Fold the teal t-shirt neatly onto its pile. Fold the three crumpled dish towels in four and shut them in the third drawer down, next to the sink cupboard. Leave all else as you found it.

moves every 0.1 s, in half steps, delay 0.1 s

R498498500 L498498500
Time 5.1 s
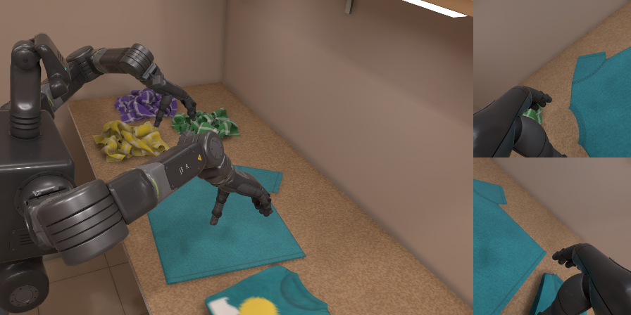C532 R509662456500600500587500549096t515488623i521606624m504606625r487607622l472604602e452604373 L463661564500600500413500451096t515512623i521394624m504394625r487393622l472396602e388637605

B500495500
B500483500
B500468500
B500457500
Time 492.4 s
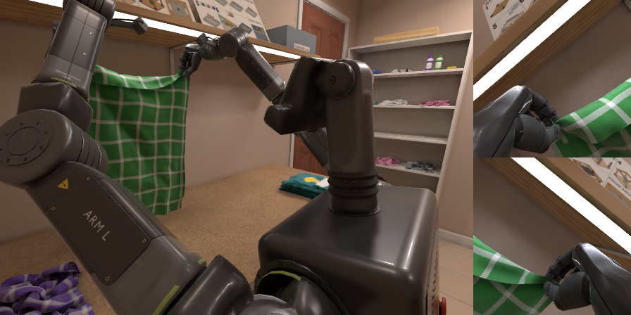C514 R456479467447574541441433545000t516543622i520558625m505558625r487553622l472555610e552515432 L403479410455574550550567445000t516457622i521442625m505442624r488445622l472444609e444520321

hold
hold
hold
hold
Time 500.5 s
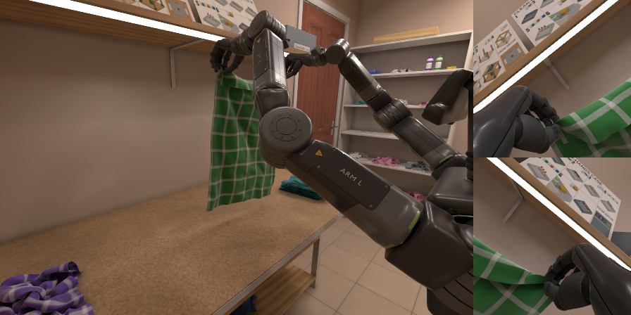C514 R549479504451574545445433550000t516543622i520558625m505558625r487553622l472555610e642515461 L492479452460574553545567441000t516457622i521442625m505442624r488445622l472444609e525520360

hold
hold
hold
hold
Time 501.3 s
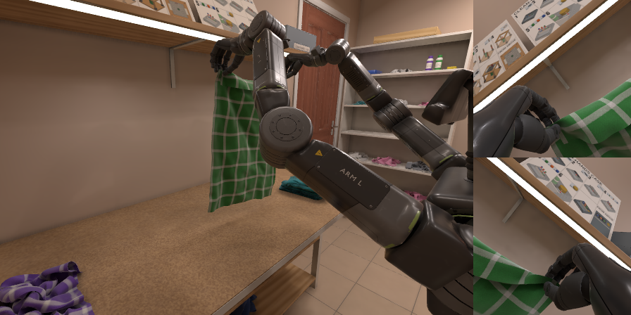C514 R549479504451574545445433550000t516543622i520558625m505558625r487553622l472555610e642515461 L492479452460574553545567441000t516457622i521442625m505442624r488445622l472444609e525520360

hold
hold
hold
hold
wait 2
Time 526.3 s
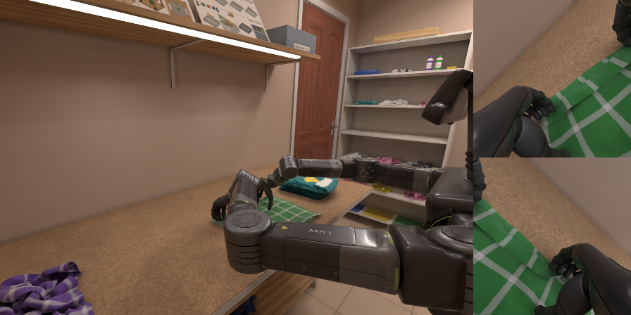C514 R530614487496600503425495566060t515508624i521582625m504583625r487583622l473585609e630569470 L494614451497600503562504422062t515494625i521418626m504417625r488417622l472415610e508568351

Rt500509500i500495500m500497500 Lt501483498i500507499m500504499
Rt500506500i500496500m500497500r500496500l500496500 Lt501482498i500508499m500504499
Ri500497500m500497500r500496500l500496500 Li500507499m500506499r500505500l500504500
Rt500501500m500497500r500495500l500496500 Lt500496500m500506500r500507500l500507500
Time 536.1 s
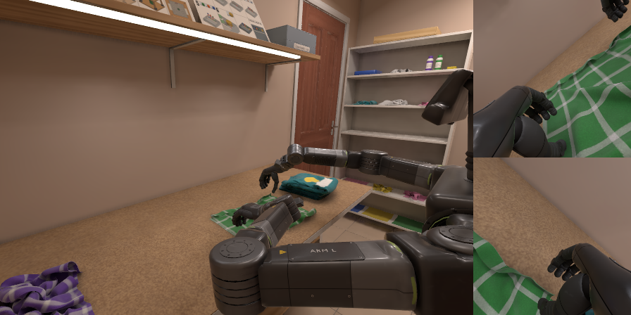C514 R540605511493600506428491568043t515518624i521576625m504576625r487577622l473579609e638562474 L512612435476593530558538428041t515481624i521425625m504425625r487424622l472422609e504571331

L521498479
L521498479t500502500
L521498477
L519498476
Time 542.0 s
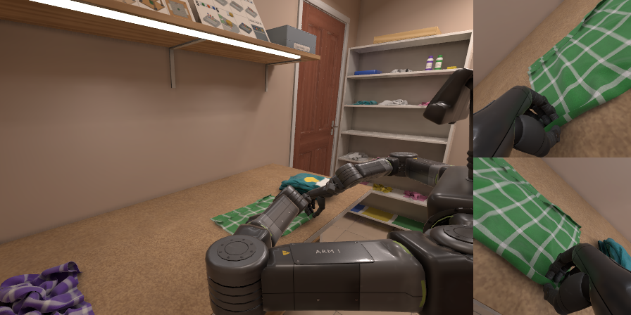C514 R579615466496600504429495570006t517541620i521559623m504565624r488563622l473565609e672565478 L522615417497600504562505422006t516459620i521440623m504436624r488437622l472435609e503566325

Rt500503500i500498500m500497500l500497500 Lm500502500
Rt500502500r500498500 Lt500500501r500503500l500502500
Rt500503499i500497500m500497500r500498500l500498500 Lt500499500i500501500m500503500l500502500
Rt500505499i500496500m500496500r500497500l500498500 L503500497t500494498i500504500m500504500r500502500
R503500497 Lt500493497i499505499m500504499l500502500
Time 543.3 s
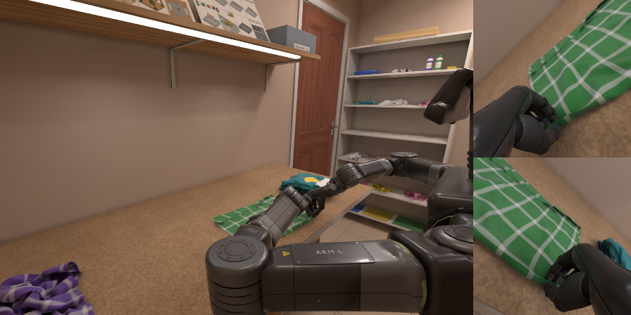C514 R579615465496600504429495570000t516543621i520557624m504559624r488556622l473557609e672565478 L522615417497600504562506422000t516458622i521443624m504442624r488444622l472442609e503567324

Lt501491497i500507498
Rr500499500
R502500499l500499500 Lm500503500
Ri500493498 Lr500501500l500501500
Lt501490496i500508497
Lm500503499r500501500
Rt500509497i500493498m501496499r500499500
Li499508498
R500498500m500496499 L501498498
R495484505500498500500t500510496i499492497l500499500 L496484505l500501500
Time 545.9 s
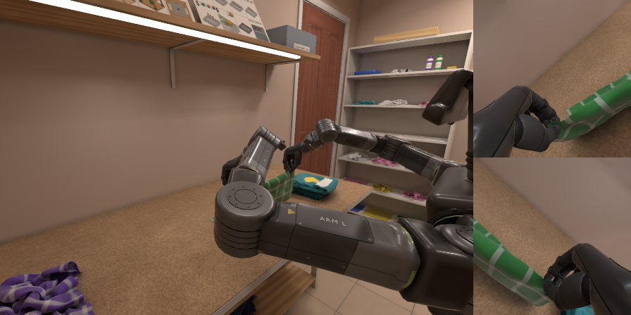C514 R558573489489599510427486567000t516543622i521556625m504554624r488551622l473553609e658548478 L502573438490599512563515424000t515457622i520443625m504445624r488449622l472447609e505548338

R470438533507500506500 L471438529507500506500
R471444529507500506500e472474490 L474442526507500506500r500501500
R473446528507500506500 L474444526507500506500
R476448526505502505500 L477450522505498504500
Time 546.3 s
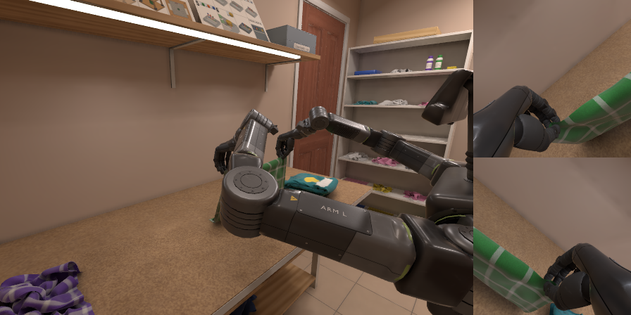C514 R551560496485598513427480566000t516543622i521556625m504554624r488551622l473553609e651543476 L495560445487598516562520424000t515457622i520443625m504445624r488449622l472447609e507543344

R476452524505502505500 L479454523505500504500
R479456523505500505500 L479456521505500504500e514480525
R481458522 L480458517505500504500m500503499e513478518
R482460520503500503500 L483460516505500505500
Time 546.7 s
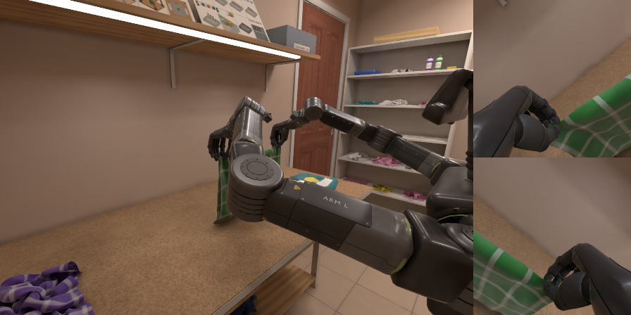C514 R545550502482597516428476565000t516543622i521556625m504554624r488551622l473553609e645539474 L489550450485597519562524425000t515457622i520443625m504445624r488450622l472447609e510539349

R483462516505500505500 L485464515
R491476508 L491478510
R499492502
L502496499502500501500
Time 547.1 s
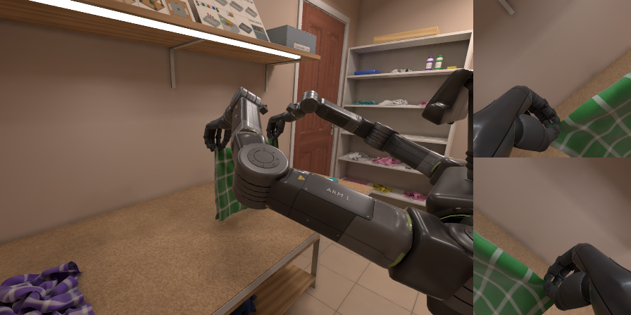C514 R542543506480596518429473565000t516543622i521556625m504554624r488551622l473553609e641536471 L486544453483596521561527426000t515457622i520443625m504446624r488450622l472447609e513536353

hold
L501498496
hold
hold
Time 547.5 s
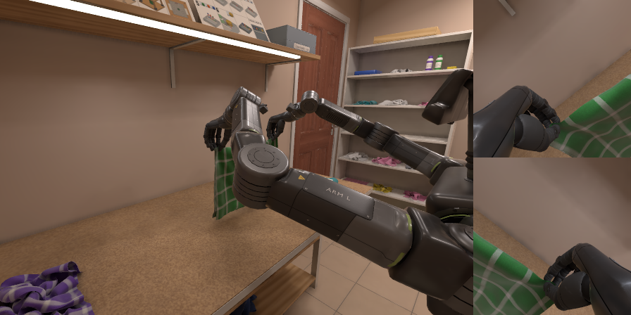C514 R542543506479596518429472565000t516543622i521556625m504554624r488551622l473553609e641536471 L486543454483596521561527426000t515457622i520443625m504446624r488450622l472447609e513536352

hold
hold
hold
hold
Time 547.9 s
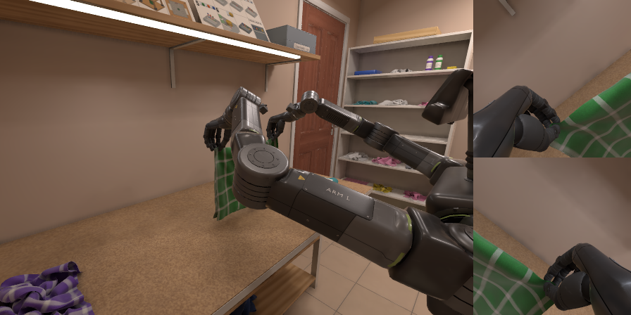C514 R542543506479596518429472565000t516543622i521556625m504554624r488551622l473553609e641536471 L486543454483596521561528426000t515457622i520443625m504446624r488450622l472447609e513536352

hold
hold
hold
hold
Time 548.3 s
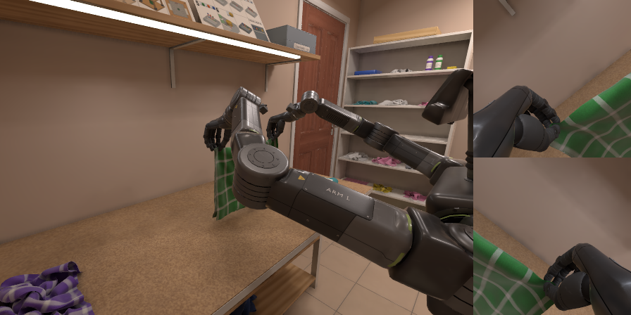C514 R542543506479596518429472565000t516543622i521556625m504554624r488551622l473553609e641536471 L486543454483596521561528426000t515457622i520443625m504446624r488450622l472447609e513536352

R509510490 L509512490
R516524482499500498500 L518526482498500499500
R521532477 L521532477
R522532475499500498500 L523532478499500498500
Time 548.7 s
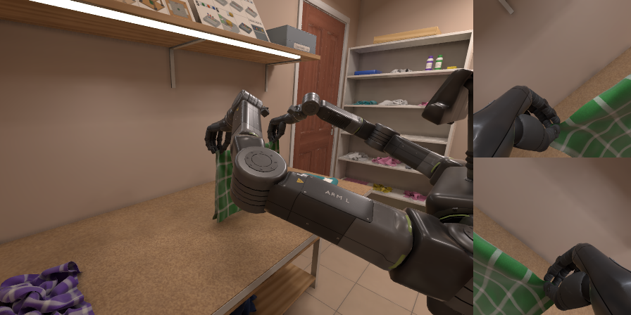C514 R543545505480596518429473565000t516543622i521556625m504554624r488551622l473553609e643537473 L487546453482596521561527426000t515457622i520443625m504446624r488450622l472447609e511537350

R524534476 L524534476497500497500
R524534474499500498500e526512510 L526534476
R527536472497500497500e529510508 L527536472497500497500
R528536468497500497500 L530538469
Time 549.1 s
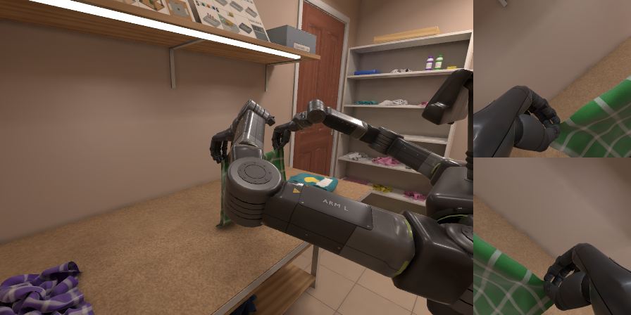C514 R548554499481597518429474565000t516543622i521556625m504554624r488551622l473553609e649541475 L493554447484597520562525425000t515457622i520443625m504446624r488450622l472447609e508541345

R531540465497500497500 L533538466497500497500
R533542466497500497500 L533542466e491512474
R535544464497500497500 L533542464497500497500
R538546463497500497500 L536544462497500497500
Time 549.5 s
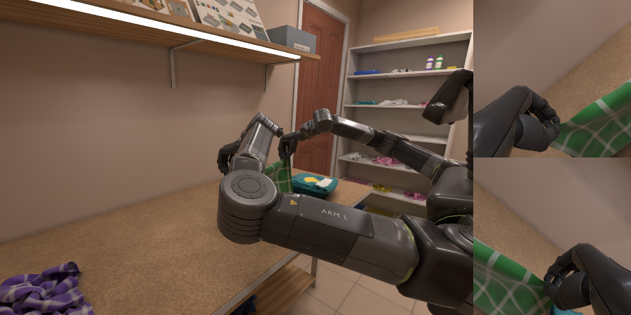C514 R554563492483597515428477566000t516543622i521556625m504554624r488551622l473553609e656545477 L499563440485597517562523425000t515457622i520443625m504446624r488450622l472447609e506545339

R538546461497500495500 L539546459495500496500t502489496
R539546459495500495500 L539548459495500496500
R539550459e530516503 L539550459497500497500i500510497
R539550459497498497500e529516502 L539550459495500496500m500503499l500501500
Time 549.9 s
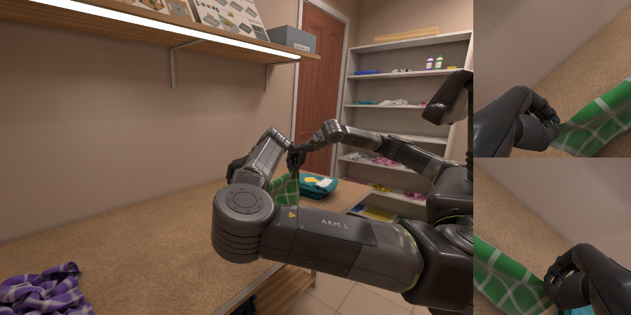C514 R563574484486598513428481567000t516543622i521556625m504554624r488551622l473553609e663549478 L507574432487598515563519425000t515456623i521443626m504446624r488450622l472447609e504549332

R539552459495498495500e527516501 L539550459495500495500t501488495
R538552461493500494500 L536554460495500495500i499510496m500504499r500501500
R536546462495500495500 L536548462495500496500
R536548462495500495500 L536548462493500496500
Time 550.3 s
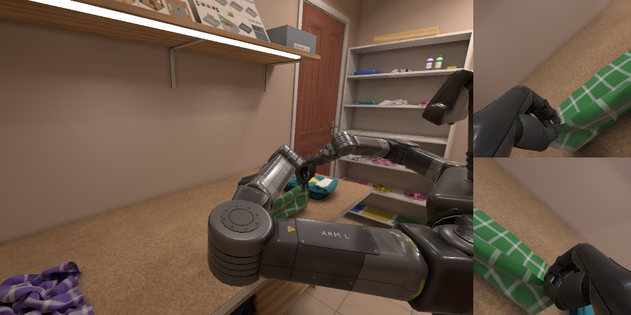C514 R571585475489599510427485567000t516543622i521556625m504554624r488551622l473553609e669553479 L516586423490599512563516424000t515457623i521444626m504446625r488450622l472448609e503554327

R533546464495500495500 L533546464495500496500e499512487
R531546465495500495500 L533546466495500495500
R530542469 L530540469495500495500
R529540471497500497500 L527540470495500496500
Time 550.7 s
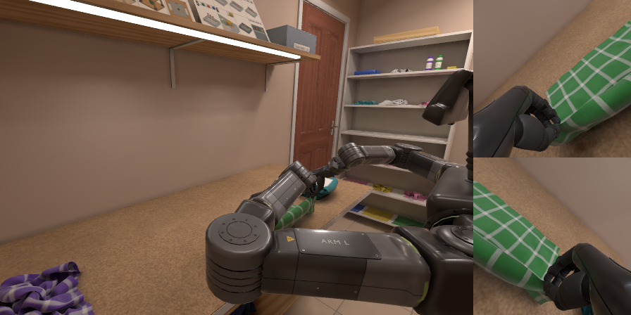C514 R578596467492599507427490567000t516543622i521556625m504554624r488551622l473553609e673557479 L523596415493599508564511424000t515457623i521444626m504447625r488450622l472448609e502557323

R527538472495500495500 L527538472495502496500
R524536476495500495500 L526536474495500496500
R521534477495500495500e506508500 L521534477495500496500
R521534477495500495500e504506499 L521534479495500495500
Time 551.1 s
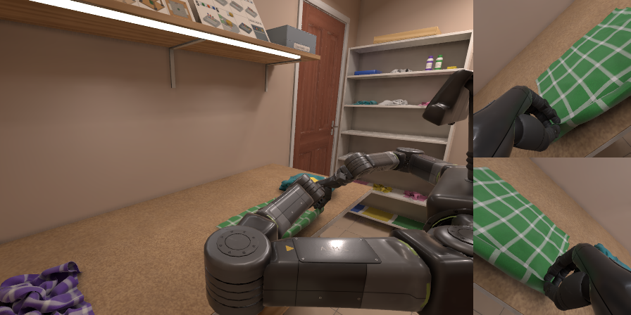C514 R584605462495600504426494567000t516543622i521556625m504554624r488551622l473553609e676561478 L529605409496600505564506423000t515457623i521444626m504447625r488450622l472448609e502561322

R519532478495500495500 L521532479493500494500
R518530482495500495500 L518528482493500496500
R512516489 L512518489
R505504495499500498500
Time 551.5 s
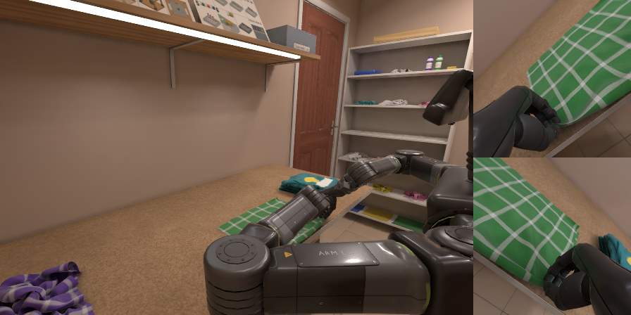C514 R588613457499600501426499568000t516543622i521556625m504554624r488551622l473553609e677563478 L533612405500600500564500423000t515457623i521444626m504446625r488450622l472448609e502565321

hold
hold
hold
hold
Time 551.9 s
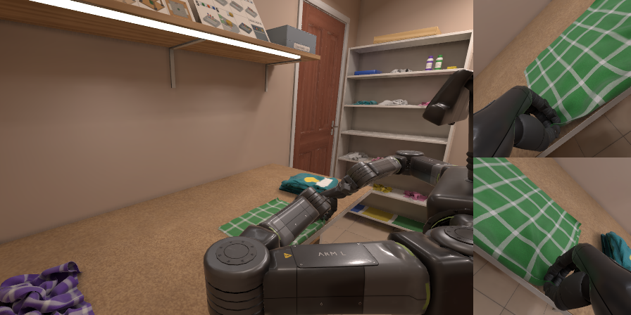C514 R589613457500600500426500568000t516543622i521556625m504554624r488551622l473553609e677563478 L533613404500600500564500423000t515457623i521444626m504447625r488450622l472448609e502565321

hold
R501498496t500509497i499492498r500501500l500501500 Lt501489496i499509497m501502499r500499500
R503496497t499502500i500497499m500502501r500504500l500504500 L503496497t501496498i500505498m501500499r500496500l500497500
R505496495t499494502i500502500m500505502r500508500l499507500 L504496495t500506501i500499499m500495500r500493500l501494500
Rt499492502i500503500l500506500 L504496493t500507502i500499500m500496501r500492500l501494500
R504496495t499488501i500507500m500506500r500508500l500507500 L504496495t500513502i500493500m500492501r500492500l500491500
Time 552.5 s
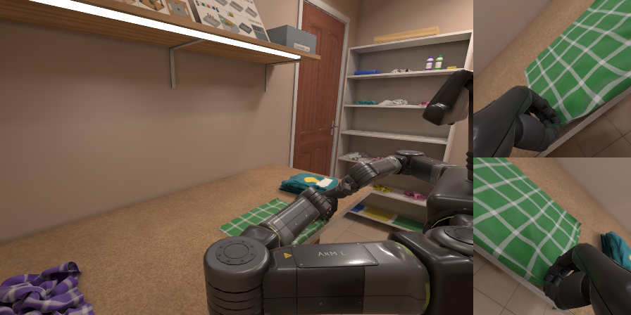C514 R589613456500600500426500567000t516541623i521557625m504556625r488555622l473557609e677563478 L534613404500600500564500423000t515458623i521444625m504445624r488447622l473445609e502565321

R504496495t500495501i500502501m500502500r500502500l500503500 L504496495t500506501i500496500m500497500r500495500l499495500
R503496497t500493500i500506500m500506500r500506500l500507500 Lt500508500i500493500m500493500r500493500l500492500
R505496497t500498500i500502500m500503500r500502500l500503500 L504498495t500501500i500499500m500499500r500497500l500497500
R505496495t500494500i500506500m500507500r500507500l500507500 L505496495t500506500i500494500m500494500r500493500l500493500
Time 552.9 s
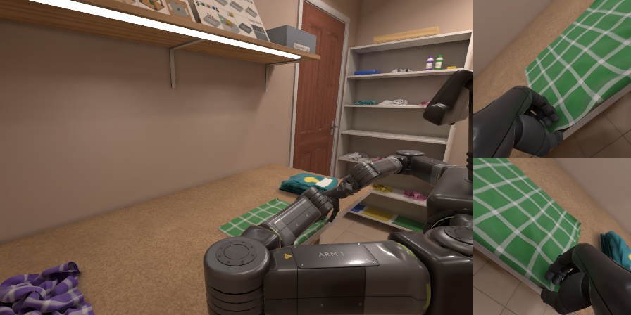C514 R590613456500600500426500568015t515531625i521562626m504562625r488562622l472564609e677563478 L534613403500600500564500423015t515468625i521438625m504438625r488438622l472436609e502565320

R504496495t500499500i500502500m500501500r500502500l500502500 L505494495t500502500i500498500m500498500r500498500l500498500
R501488496499498502500t500494500i500505500m500505500r500506500l500505500 L502486499502502501500t500506500i500494500m500494500r500494500l500494500
R500476500501494502500t500498500i500502500m500501500r500501500l500501500 L500478500502506501500t500502500i500498500m500498500r500499500l500498500
R499466502501492502500t500494500i500506500m500506500r500506500l500506500 L500468500502508501500t500506500i500494500m500494500r500494500l500494500e502478494
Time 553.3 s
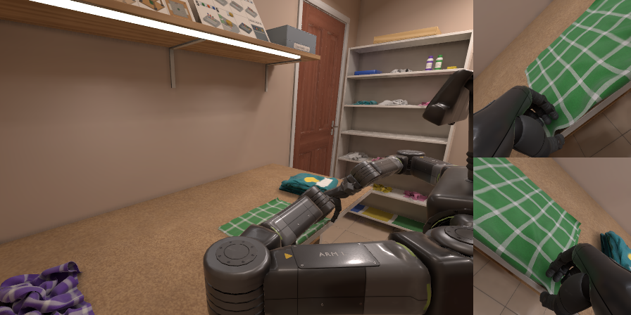C514 R590612455500600500426500567024t515528625i521566626m504566625r488567622l472569609e678563478 L535612403500600500564500423024t515472625i521434625m504434625r488433622l473431609e502564320

R498464499502492501500t500498500i500502500m500502500r500501500l500502500 L501462502502508501500t500502500i500498500m500499500r500499500l500499500
R498462499502492501500t500494500i500506500m500506500r500506500l500506500 L501462502502508501500t500507500i500494500m500494500r500494500l500494500
R498462501501492502500t500498500i500501500m500501500r500501500l500501500 L499464502501508502500t500502500i500498500m500498500r500498500l500498500
R499466502501494502500t500494500i500506500m500506500r500506500l500506500 L498466501503506503500t500506500i500494500m500494500r500494500l500494500
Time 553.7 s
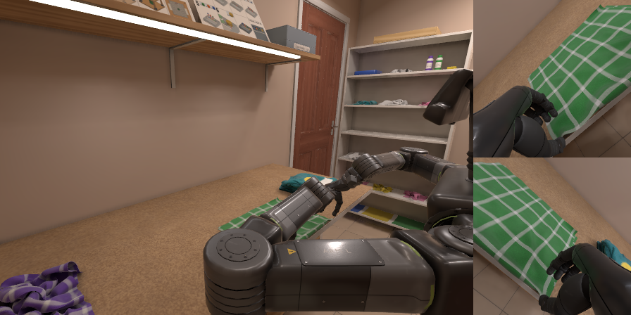C514 R590604455499600501422498562035t515522625i521572626m504572625r488572622l473574609e679560478 L535605403499600501559502419035t515478625i521428625m504428625r488428622l473426609e502560319

R500472500501494502500 L499472502502506501500
R501484498 L502484501
hold
L501498498
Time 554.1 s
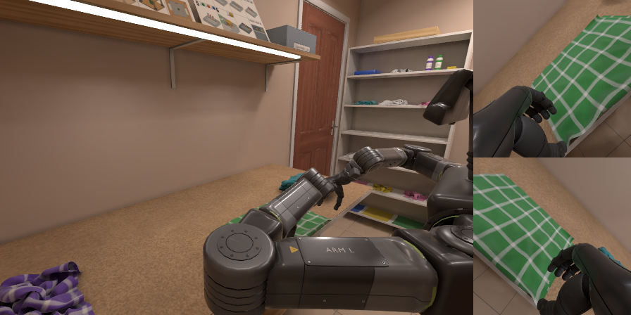C514 R589599456497600502419497559046t515517625i521578626m504578625r487578622l473580610e681558478 L534599404498600503555503417046t515483625i521422625m504423625r488422622l473420609e502558318

hold
B501501500
B508506500
B520515501
B530523502
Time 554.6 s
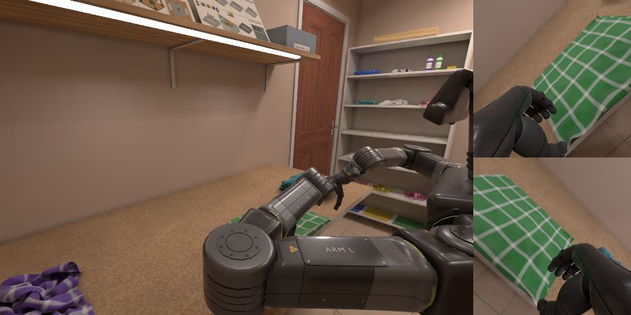C514 R589599456497600502419496559046t515516625i521578626m504578625r487578622l473580609e679558478 L534599404498600503555503417046t515484625i521422625m504422625r488422622l473420609e501558318

B533526503
R491500502 B528522502
B518514501
hold
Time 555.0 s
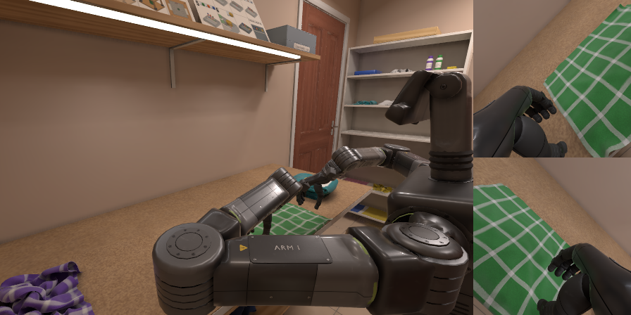C514 R569600458498600502419497559046t515516625i521578626m504578625r487578622l473580609e662558481 L515600406499600502556503417046t515484625i521422625m504422625r488422622l473420609e485558319

hold
hold
hold
L491504502
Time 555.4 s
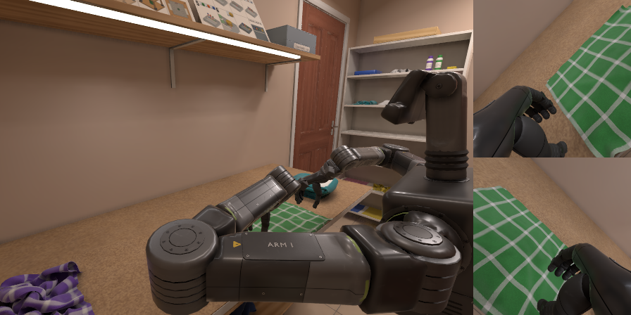C514 R570599458497600502419496559046t515516625i521578626m504578625r487578622l473580609e661558481 L516598406498600503556504417046t515484625i521422625m504422625r488422622l473420609e483558320

hold
hold
hold
hold
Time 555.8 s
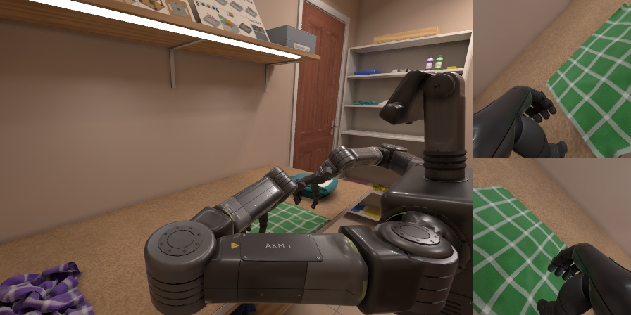C514 R569599459497600502419497559046t515516625i521578626m504578625r487578622l473580609e660558481 L514599406499600502556503417046t515484625i521422625m504422625r488422622l473420609e483558320

hold
R496496513500492500500 L514496508500508500500
R490494526500484500500 L528494518500516500500
R491492533501480502500 L535492523498520499500
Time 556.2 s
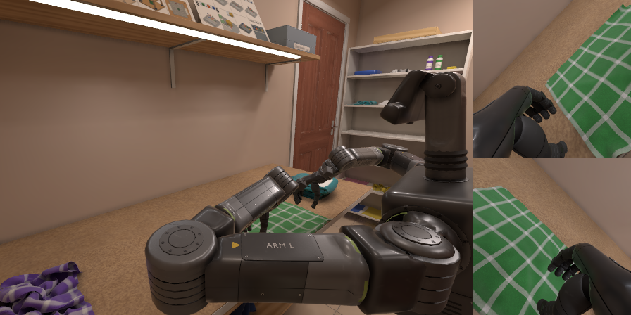C514 R569599459497600502419497558046t515516625i521578626m504578625r487578622l473580609e661558481 L515599406498600503555503417046t515484625i521422625m504422625r488422622l473420609e483558321

R491492533501478502500 L539492524498522499500
R488492534499478502500 L540492526500522500500
R488492536501476502500i500499500m500499500l500499500 L542492527500524500500i500501500
R488494536501474502500 L546494530498526499500
